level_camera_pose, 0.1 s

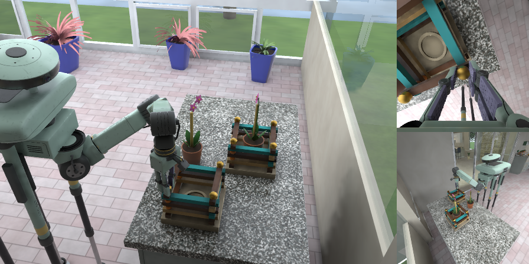R -98 805 803, 0 100 0, -61 0 -79, 23. Base. Camera 967, 0 59 81, 100 0 0
R476701451500600500439500421023 B500500500

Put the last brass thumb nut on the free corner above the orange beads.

R476702451500600500410500457001
